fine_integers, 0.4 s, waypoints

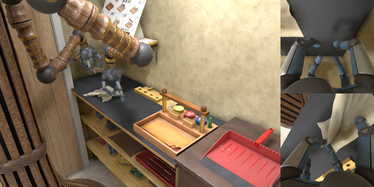R 515 174 856, 0 5 -100, 100 -5 0, 0, tips 0 -17 178, 116 0 177, 0 2 178, -115 0 177. L 575 515 927, 30 6 -95, -74 65 -19, 64, tips 0 42 179, 42 0 179, 0 -42 179, -42 0 179. Base. Camera -172 -1010 1531, 54 71 -46, 78 -63 -5
51527,17351,85625,-22491,-21463,-576,0,0,-1740,17761,11599,-14,17654,5,201,17821,-11526,0,17692,57538,51491,92720,-11952,25679,-1011,6437,0,4197,17904,4215,48,17864,-22,-4200,17876,-4230,-25,17899,0,0,0

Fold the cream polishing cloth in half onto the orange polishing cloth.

51518,16781,85588,-22501,-21455,-392,0,0,-563,17104,11588,-13,17649,8,-1644,16566,-11566,0,17695,57540,51509,92698,-11955,25681,-1009,6483,0,4203,17902,4229,37,17860,-46,-4234,17933,-4272,43,17900,0,5,3
